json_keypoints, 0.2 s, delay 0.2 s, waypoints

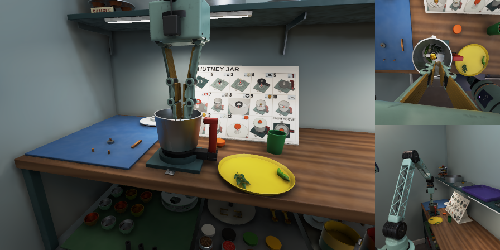R 701 -195 155, -2 0 -100, -96 -27 2, 14. Camera 416 180 266, 55 -78 -30, -81 -58 1
{"arm": {"points": [703.5, -195.0, 274.6, 717.6, -190.5, 154.3, 685.3, -199.7, 154.9]}}

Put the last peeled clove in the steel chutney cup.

{"arm": {"points": [705.8, -194.4, 250.6, 721.3, -190.1, 130.6, 690.4, -198.6, 130.6]}}
